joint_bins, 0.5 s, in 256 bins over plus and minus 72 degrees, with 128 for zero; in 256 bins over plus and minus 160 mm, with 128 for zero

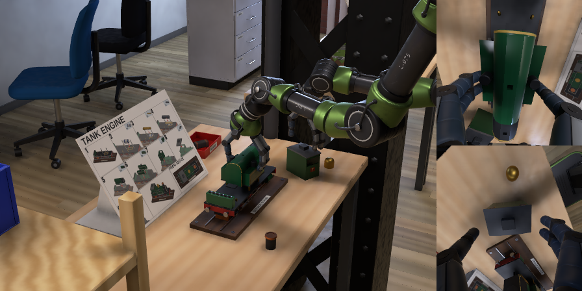R joints -6 0 96 -23 -62 -143, 528 -218 970, 0 0 -100, -89 45 -1, 103, tips 0 -61 145, 12 60 147, -12 59 146. L joints -23 18 74 -18 -56 -151, 612 24 980, 0 0 -100, 100 1 0, 82, tips 0 50 145, 12 -49 147, -12 -49 147. Torso joints 830. Base. Camera -82 1416 1756, 44 -79 -42, -88 -48 -2

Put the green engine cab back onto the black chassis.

129 129 115 126 138 133 210 128 128 128 128 128 128 128 128 128 128 129 121 128 132 129 136 128 139 130 128 119 129 128 119 129 128 128 128 128
